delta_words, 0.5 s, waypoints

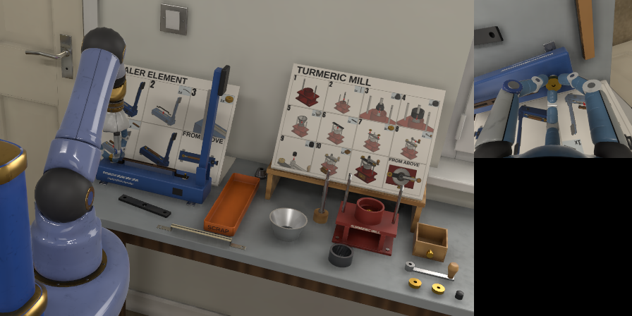R -284 874 1586, 0 100 1, -42 -1 91, 20, tips 0 -17 147, 17 9 147, -16 7 147. Base. Camera 947, 4 47 88, 100 -9 0

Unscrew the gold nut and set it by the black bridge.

R left 1 down 1 away 1 ccw 70 tipright 1 close 15t500513494i483491490m518495492
